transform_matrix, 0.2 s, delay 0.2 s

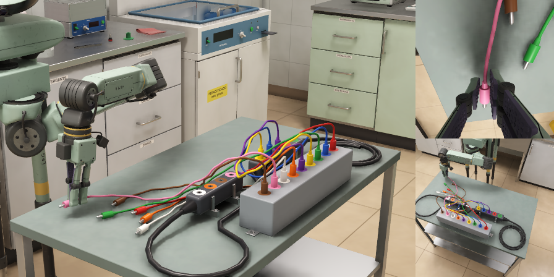R 552 -131 895, -1 -12 -99, 99 -15 1, 14. Base. Camera 1685 -1161 1576, -55 76 -33, 81 59 1
matrix: 0.154 0.988 -0.006 0.552 0.981 -0.153 -0.116 -0.131 -0.116 0.012 -0.993 0.895; gripper: 0.014
base: 0.000 0.000 0.000

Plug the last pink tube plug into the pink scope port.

matrix: 0.324 0.925 0.196 0.576 0.945 -0.327 -0.021 -0.109 0.044 0.192 -0.980 0.977; gripper: 0.000
